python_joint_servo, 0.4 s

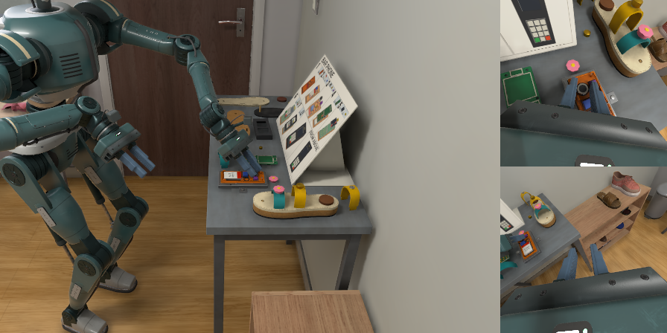R joints 78 69 -96 142 -162 80 92, 445 -259 145, 81 -13 -57, -16 -99 0, 26. L joints 82 7 -109 63 -137 43 74, 671 -12 36, 71 -16 -68, -23 -97 0, 24. Torso joints 414. Base. Camera 908 -1060 749, -20 81 -55, 96 26 5
right.servo_j([1.355, 1.205, -1.681, 2.471, -2.835, 1.399, 1.614])
right.gripper.move(0.026)
left.servo_j([1.425, 0.117, -1.902, 1.099, -2.397, 0.743, 1.286])
left.gripper.move(0.024)
torso.move(0.414)
base.move(0.000, 0.000, 0.000)

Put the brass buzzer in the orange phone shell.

right.servo_j([1.356, 1.204, -1.680, 2.471, -2.834, 1.400, 1.614])
left.servo_j([1.466, 0.192, -1.889, 1.193, -2.382, 0.767, 1.272])
